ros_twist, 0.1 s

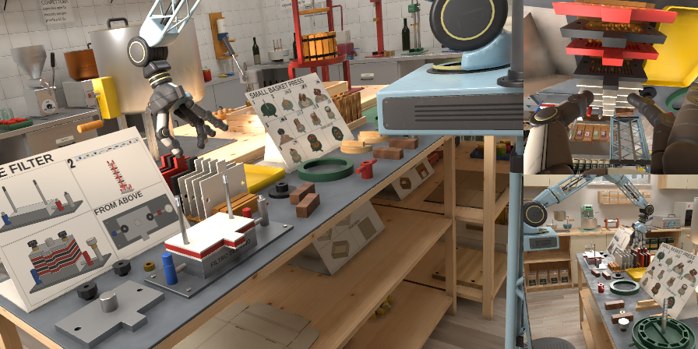R 760 97 184, -35 4 -94, -12 -99 0, 58, tips 0 -42 176, 30 125 157, 0 40 178, -30 123 158. Base. Camera -110 1036 472, 54 -79 -30, -84 -52 -13

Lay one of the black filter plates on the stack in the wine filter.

twist: {linear: {x: 0.000, y: 0.000, z: 0.000}, angular: {x: 0.00, y: 0.00, z: 0.00}}
gripper: {position: 0.058}
thumb: {thumb_x: 0.000, thumb_y: 0.000, thumb_z: 0.000}
index: {index_x: 0.000, index_y: 0.000, index_z: 0.000}
middle: {middle_x: 0.000, middle_y: 0.000, middle_z: 0.000}
ring: {ring_x: 0.000, ring_y: 0.000, ring_z: 0.000}
cmd_vel: {linear: {x: 0.000, y: 0.000}, angular: {z: 0.00}}
